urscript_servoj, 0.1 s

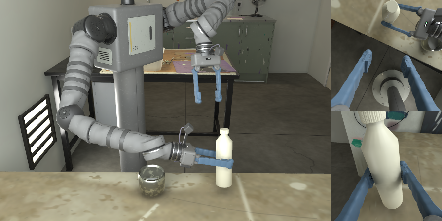R joints 20 40 -31 84 119 -28 106, 664 -212 122, 72 66 -24, 70 -70 18, 49. L joints 112 5 -112 94 -102 65 -146, 533 -122 289, 28 -22 -93, -60 -80 2, 62. Camera 1038 -1008 681, -57 72 -40, 78 62 0
servoj([0.3571, 0.6954, -0.5434, 1.4676, 2.0683, -0.4966, 1.8477]) # right
rq_move(155) # right
servoj([1.9549, 0.0814, -1.9499, 1.6327, -1.7866, 1.1359, -2.5455]) # left
rq_move(127) # left

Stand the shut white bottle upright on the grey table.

servoj([0.4947, 0.6055, -0.5811, 1.2460, 2.1109, -0.5379, 1.9385]) # right
rq_move(166) # right
servoj([2.0166, 0.2083, -1.9489, 1.7981, -1.7874, 1.1474, -2.5225]) # left
rq_move(125) # left
